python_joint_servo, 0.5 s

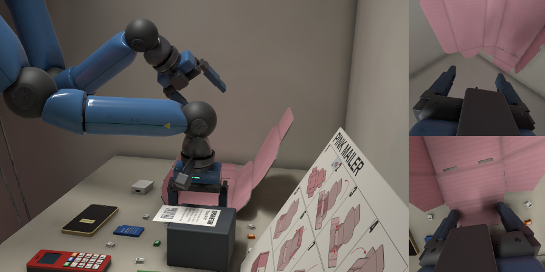R joints -9 28 60 10 -86 -78, 594 -93 817, 1 17 -98, 100 -6 0, 94. L joints -28 15 108 -42 -94 -80, 587 117 1042, 61 43 -66, -78 21 -59, 94. Torso joints 724. Base. Camera 663 -1057 1233, -6 97 -24, 100 7 3
right.servo_j([-0.163, 0.490, 1.043, 0.170, -1.496, -1.355])
right.gripper.move(0.094)
left.servo_j([-0.482, 0.270, 1.877, -0.725, -1.642, -1.400])
left.gripper.move(0.094)
torso.move(0.724)
base.move(0.000, 0.000, 0.000)

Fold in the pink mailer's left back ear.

right.servo_j([-0.220, 0.505, 1.092, 0.251, -1.534, -1.300])
right.gripper.move(0.063)
left.servo_j([-0.278, 0.247, 1.879, -0.445, -1.674, -1.039])
left.gripper.move(0.054)
